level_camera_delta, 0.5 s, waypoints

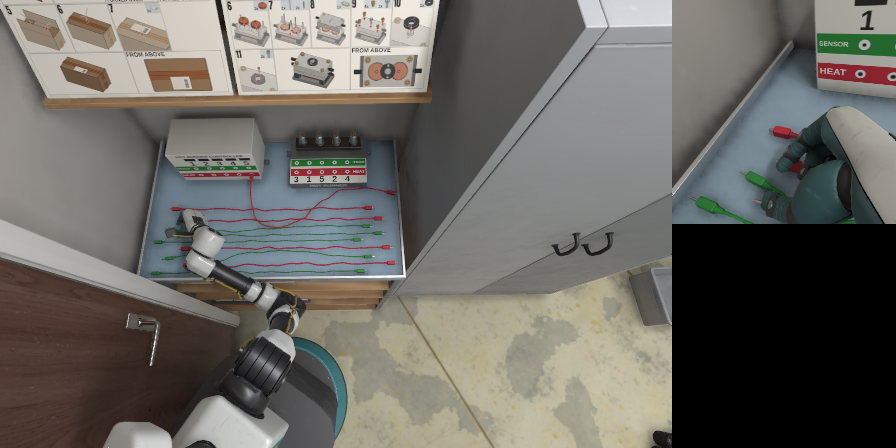R -540 1144 409, -69 72 -7, -9 1 100, 10, tips 16 29 125, 15 65 126, 7 43 74, -10 41 66, -21 39 60. Base. Camera 2094, -1 94 34, 100 1 0

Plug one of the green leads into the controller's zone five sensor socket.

R471517510500500500499t500500500i500500500m500500500r500499500l500500500 B500500500
